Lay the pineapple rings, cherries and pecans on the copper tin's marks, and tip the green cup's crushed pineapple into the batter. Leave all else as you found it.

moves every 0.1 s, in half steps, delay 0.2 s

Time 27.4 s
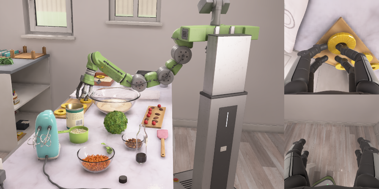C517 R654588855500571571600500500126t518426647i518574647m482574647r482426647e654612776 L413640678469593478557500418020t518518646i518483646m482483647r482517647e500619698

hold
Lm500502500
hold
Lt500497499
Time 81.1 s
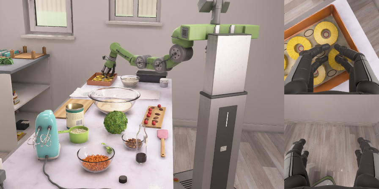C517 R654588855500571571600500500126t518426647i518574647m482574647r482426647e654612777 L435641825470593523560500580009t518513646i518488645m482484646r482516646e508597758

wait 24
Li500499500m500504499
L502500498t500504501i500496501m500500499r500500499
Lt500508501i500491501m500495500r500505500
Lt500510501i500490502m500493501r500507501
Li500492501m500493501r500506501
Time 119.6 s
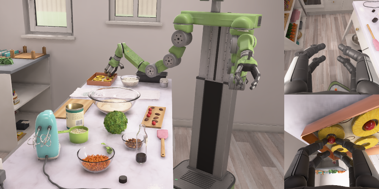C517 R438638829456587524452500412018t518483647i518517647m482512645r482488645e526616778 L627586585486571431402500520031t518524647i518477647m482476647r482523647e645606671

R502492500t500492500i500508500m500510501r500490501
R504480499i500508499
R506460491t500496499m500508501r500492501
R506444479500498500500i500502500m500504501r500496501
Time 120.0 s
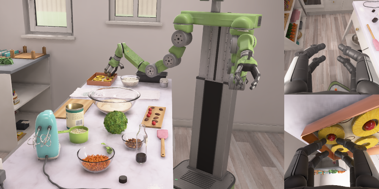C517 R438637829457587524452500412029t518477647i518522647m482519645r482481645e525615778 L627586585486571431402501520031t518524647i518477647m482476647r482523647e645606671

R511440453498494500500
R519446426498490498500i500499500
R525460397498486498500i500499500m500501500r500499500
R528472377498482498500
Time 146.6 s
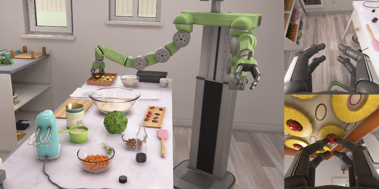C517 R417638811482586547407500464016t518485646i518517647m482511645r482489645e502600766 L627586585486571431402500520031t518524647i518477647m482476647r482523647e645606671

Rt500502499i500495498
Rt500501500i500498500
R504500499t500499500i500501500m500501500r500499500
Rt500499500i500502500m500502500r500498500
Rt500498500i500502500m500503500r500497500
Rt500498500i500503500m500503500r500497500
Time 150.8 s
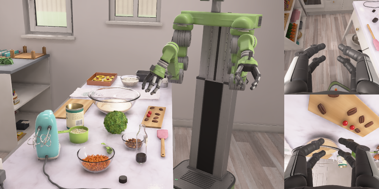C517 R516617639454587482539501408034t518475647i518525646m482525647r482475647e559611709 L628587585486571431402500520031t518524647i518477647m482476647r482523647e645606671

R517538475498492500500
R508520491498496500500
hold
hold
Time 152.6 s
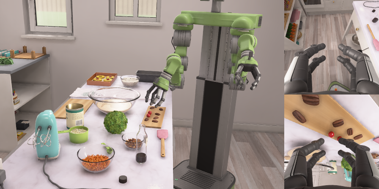C517 R517631631455587478545500411034t518475647i518525646m482525647r482475647e560618709 L628587585486571431402500520031t518524647i518477647m482476647r482523647e645606671

R486522497
R492512500
R498504502
hold
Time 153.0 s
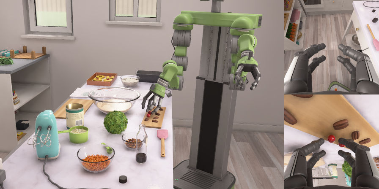C517 R513638629456587478545500411034t518475647i518525646m482525647r482475647e559620709 L628587585486571431402500520031t518524647i518477647m482476647r482523647e645606671

hold
R500500502t500506500i500495500m500494500r500506500
Rt500511500i500489500m500489500r500511500
R500500502t500512500i500488500m500488500r500512500
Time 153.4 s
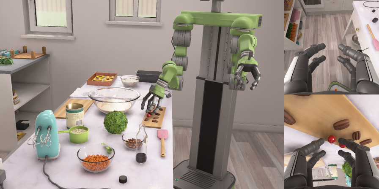C517 R513638629455587478545500411032t518476647i518524647m482524647r482476647e559620709 L628587585486571431402500520031t518524647i518477647m482476647r482523647e645606671

Rt500503499i500495499m500495499r500505499
Rt500503498i500495498m500495498r500505498
Rt500505498i500493498m500495498r500505498
Rt500506499
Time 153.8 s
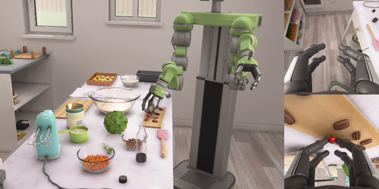C517 R513639629455587478545500411017t518483646i518517646m482514646r482486646e559620709 L628587585486571431402500520031t518524647i518477647m482476647r482523647e645606671

hold
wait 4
R502496502
R501492504
R507478507
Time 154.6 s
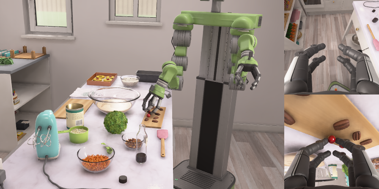C517 R513639629455587478545500411015t518485647i518516647m482510645r482490645e559620709 L628587585486571431402500520031t518524647i518477647m482476647r482523647e645606671

R512464511
R519442518
R517424528
R500410541500504500500
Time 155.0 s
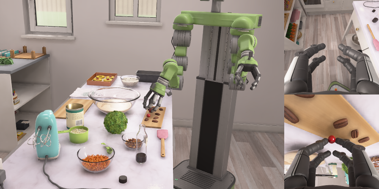C517 R515633631455587478545500411015t518485647i518516647m482510645r482490645e559618709 L628587585486571431402500520031t518524647i518477647m482476647r482523647e645606671

R481410555500508500500
R457424573500510498500
R442442588502514498500
R431462601502516498500
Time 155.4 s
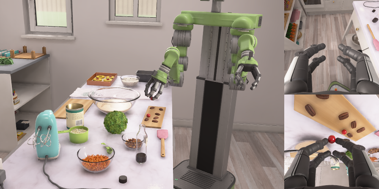C517 R514616640455586478542500409015t518485647i518516647m482510645r482490645e558611710 L628587585486571431402500520031t518524647i518477647m482476647r482523647e645606671

R426474608502518498500
R423482611502520500500
R423486611502522500500
R423492611500524500500
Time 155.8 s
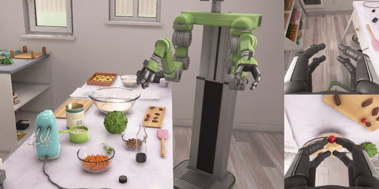C517 R500608661454587484532500405015t518485647i518516647m482510645r482490645e553608721 L628587585486571431402500520031t518524647i518477647m482476647r482523647e645606671

R423498609500524500500
R425506610502524500500
R425512612502524500500
R425514612502524500500
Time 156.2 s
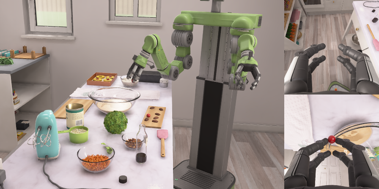C517 R484607684452587491516499401015t518485647i518516647m482510645r482490645e549608729 L628587585486571431402500520031t518524647i518477647m482476647r482523647e645606671

R425514610502524500500
R426514608502524500500
R425516610500524500500
R425514610500522502500
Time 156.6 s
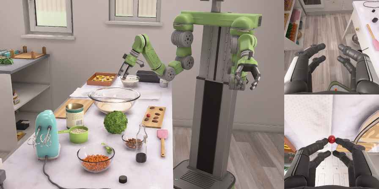C517 R468610707452588500499500400015t518485647i518516647m482510645r482490645e542611735 L628587585486571431402500520031t518524647i518477647m482476647r482523647e645606671

R425514610502520502500
R425514610502518502500
R428514608502518502500
R428514608502516502500
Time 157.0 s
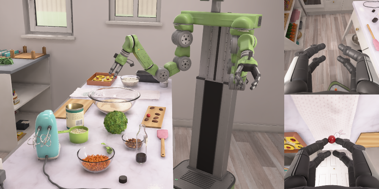C517 R453614730453588507484500401015t518485647i518516647m482510645r482490645e532614742 L628587585486571431402500520031t518524647i518477647m482476647r482523647e645606671

R426514608500514502500
R426514608500512502500
R425514610502512502500
R428514608502510502500
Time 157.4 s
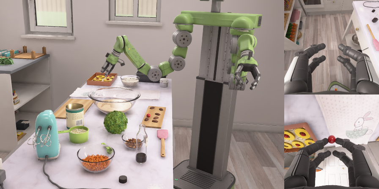C517 R437617753454588512474499404015t518485647i518516647m482510645r482490645e522614750 L627587585486571431402500520031t518524647i518477647m482476647r482523647e645606671

R428514606501508504500
R434512599501508504500
R442510588501506504500
R457506563502504502500
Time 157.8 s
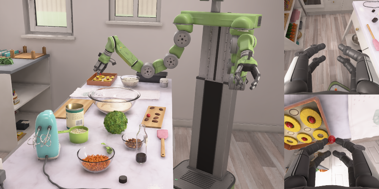C517 R421621776454587516467500406015t518485647i518516647m482510645r482490645e512609759 L627586585486571431402500520031t518524647i518477647m482476647r482523647e645606671

R474502540502502502500
R488498518
hold
R502498498
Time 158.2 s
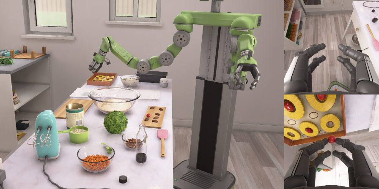C517 R413622788454587518464500407015t518485647i518516647m482510645r482490645e508605764 L627586585486571431402500520031t518524647i518477647m482476647r482523647e645606671

hold
hold
hold
R504498499
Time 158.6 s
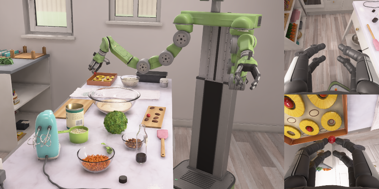C517 R413622788453587518464500407015t518485647i518516647m482510645r482490645e508606764 L627586585486571431402500520031t518524647i518477647m482476647r482523647e645606671

R505496497
hold
hold
hold
R502506500
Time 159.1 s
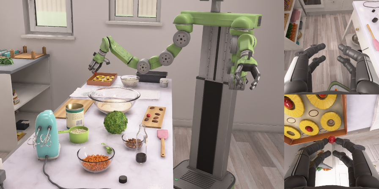C517 R413622788453587518464500407015t518485647i518516647m482510645r482490645e508606764 L627586585486571431402500520031t518524647i518477647m482476647r482523647e645606671

R504516501
R504528501
R504536501t500504499i500493497
R504542501500500502500
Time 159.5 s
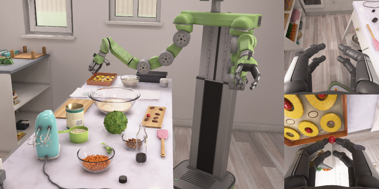C517 R413626788454587518464500407015t518485647i518516647m482510645r482490645e509607763 L627586585486571431402500520031t518524647i518477647m482476647r482523647e645606671

R504542501
R504536501
R502526500
R502518500
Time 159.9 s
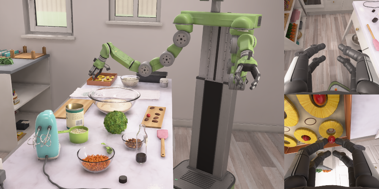C517 R413635788453587518464500407015t518484647i518516646m482510645r482490645e512611763 L627586585486571431402500520031t518524647i518477647m482476647r482523647e645606671

R502508500
hold
R504498501
hold
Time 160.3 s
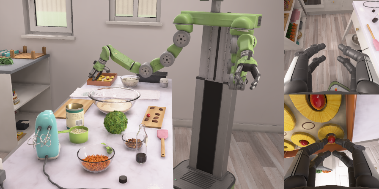C517 R413638788453586518464500407015t518484647i518516646m482510645r482490645e513612763 L627586585486571431402500520031t518524647i518477647m482476647r482523647e645606671

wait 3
R502498500t500502499i500497499
R502500500t500500499i500499500
Rt500499500i500501500m500501500r500499500
Rt500498500i500502500m500502500r500498500
Rt500498500i500503500m500503500r500497500
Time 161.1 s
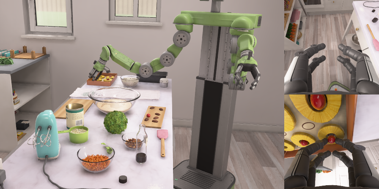C517 R413638788453586518465500407017t518483647i518516647m482510645r482490645e513612763 L627586585486571431402500520031t518524647i518477647m482476647r482523647e645606671

Rt500497500i500503500m500504500r500496500
R504490501t500493500i500508500m500511501r500489501
R504478499t500493500m500511502r500489502
R507458493i500504500m500510502r500490502
